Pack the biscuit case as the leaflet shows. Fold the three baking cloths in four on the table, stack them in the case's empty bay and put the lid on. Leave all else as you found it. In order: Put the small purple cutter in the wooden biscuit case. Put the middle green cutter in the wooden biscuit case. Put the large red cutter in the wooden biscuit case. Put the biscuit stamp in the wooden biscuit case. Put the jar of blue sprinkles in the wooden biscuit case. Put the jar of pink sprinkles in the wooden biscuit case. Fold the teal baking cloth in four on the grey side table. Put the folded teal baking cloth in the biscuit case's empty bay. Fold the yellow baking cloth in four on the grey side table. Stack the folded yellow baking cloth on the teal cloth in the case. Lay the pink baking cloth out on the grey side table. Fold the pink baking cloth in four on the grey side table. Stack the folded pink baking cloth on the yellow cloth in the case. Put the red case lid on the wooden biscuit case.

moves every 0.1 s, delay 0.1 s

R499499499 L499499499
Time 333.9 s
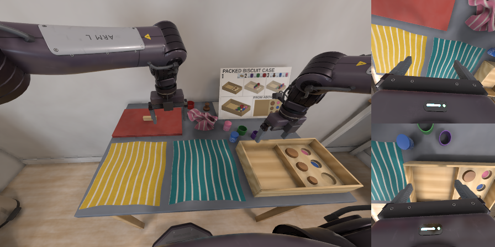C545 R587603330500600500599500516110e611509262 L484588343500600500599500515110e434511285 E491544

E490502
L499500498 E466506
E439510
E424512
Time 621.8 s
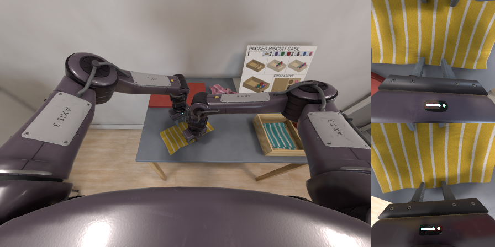C557 R509656326496600507586500551042e579560306 L493656353504600494414500448042e445546311 E500556

hold
R500502499500500500500
hold
R500502499500500500496 L499501499500500500496
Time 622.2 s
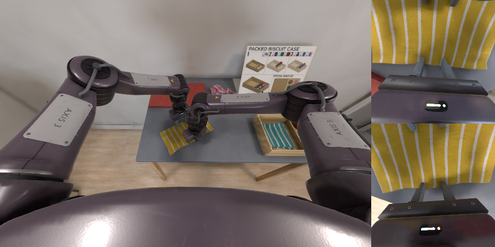C557 R509656326496600507586500551042e579561307 L493656353504600494414500448042e444548311 E500556

hold
hold
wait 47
R500502499500500500496 L499501499500500500496
hold
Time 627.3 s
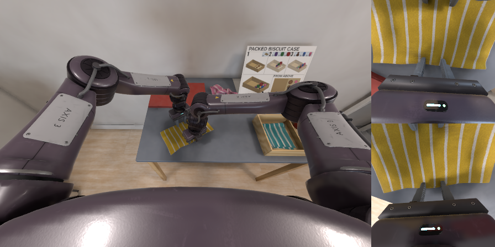C557 R509656326496600507586500552038e579561307 L493656353504600494414500448039e444548311 E500556

hold
hold
L499502499501500500497
L499502499501500500490
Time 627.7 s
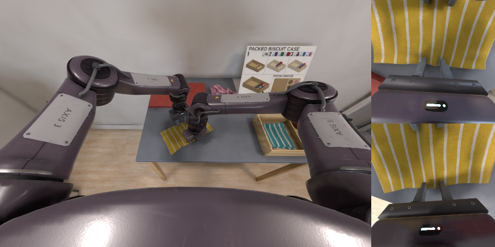C557 R509656326495600507586500552034e579561306 L493656353504600494414500448032e444548311 E500556

L499501499500500500500
R501502499500500500496 L500501499500500500505
hold
hold
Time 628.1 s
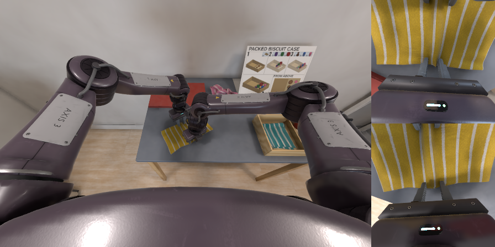C557 R509656326495600508586500552034e579561306 L493656353504600494414500448025e444548311 E500556

hold
hold
hold
R500502498500500500496 L499501498500500500496
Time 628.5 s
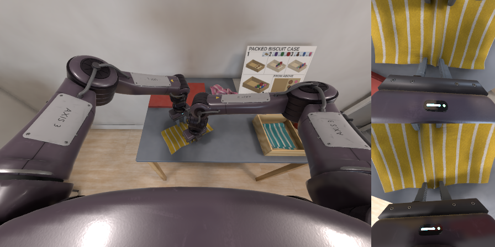C557 R509656326495600508586500552030e580561306 L493656353504600495414500448030e444548311 E500556

hold
hold
hold
hold
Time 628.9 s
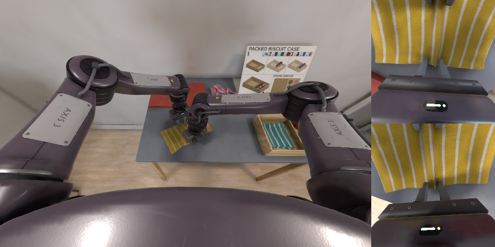C557 R509656326495600508586500552026e580561306 L493656353504600495414500448026e444548311 E500556

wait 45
R500502499499500500496 L499501499500500500496
hold
hold
hold
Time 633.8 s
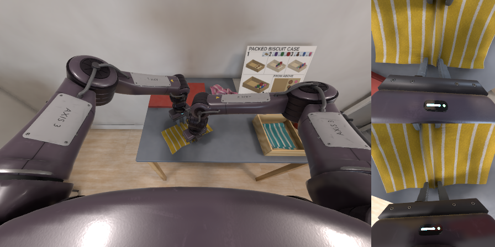C557 R509656326495600507586501552023e580561306 L493656353504600495414500448026e444548311 E500556

R501502498500500499497
hold
hold
R500502499500500500497 L499501498500500500496
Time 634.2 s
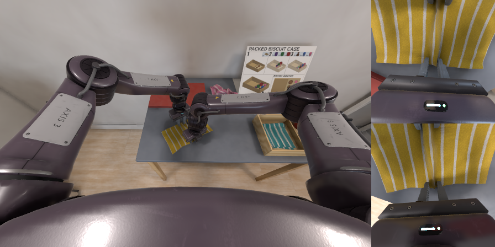C557 R509656326496600508585500552020e579561306 L493656353504600494414500448022e444548311 E500556

hold
hold
R501502499500501500497 L499502499500500500496
hold
